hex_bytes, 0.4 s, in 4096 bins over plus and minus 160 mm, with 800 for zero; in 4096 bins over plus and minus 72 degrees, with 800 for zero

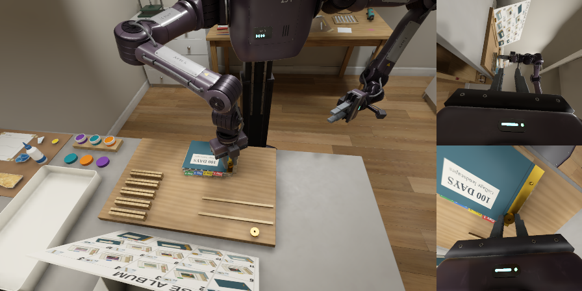R -8 596 465, 0 100 0, 91 0 41, 23. L 365 530 600, -86 0 -52, 0 -100 0, 24. Base. Camera 663, -6 73 68, 100 8 0

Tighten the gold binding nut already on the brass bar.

800800800800802B25FFF800800800800800800C76800800800
